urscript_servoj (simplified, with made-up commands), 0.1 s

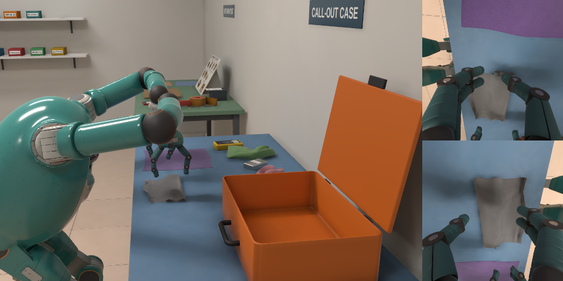R joints 124 59 -75 118 -77 90 88, 422 -78 887, 0 -1 -100, -100 0 0, 84, tips 0 -51 146, 12 50 147, -12 51 147. L joints 129 65 -80 126 -74 84 89, 397 102 886, 1 0 -100, 100 1 1, 30, tips 0 24 145, 12 -23 147, -12 -23 147. Torso joints 344. Base. Camera 346 -1591 1419, 13 95 -27, 99 -14 -1
right: servoj([2.1679, 1.0270, -1.3042, 2.0660, -1.3374, 1.5680, 1.5289])
right: rq_move(84)
right: set_thumb([0.000, -0.051, 0.146])
right: set_index([0.012, 0.050, 0.147])
right: set_middle([-0.012, 0.051, 0.147])
left: servoj([2.2461, 1.1424, -1.4015, 2.2011, -1.2991, 1.4733, 1.5534])
left: rq_move(194)
left: set_thumb([0.000, 0.024, 0.145])
left: set_index([0.012, -0.023, 0.147])
left: set_middle([-0.012, -0.023, 0.147])
set_torso([0.344])
set_base([0.000, 0.000, 0.0000])

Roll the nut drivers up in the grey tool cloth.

right: servoj([2.1712, 1.0184, -1.3023, 2.0408, -1.3368, 1.5753, 1.5137])
right: rq_move(83)
right: set_index([0.012, 0.051, 0.147])
right: set_middle([-0.012, 0.051, 0.146])
left: servoj([2.2459, 1.1599, -1.3969, 2.1948, -1.2936, 1.4832, 1.5306])
left: rq_move(195)
left: set_thumb([0.000, 0.025, 0.145])
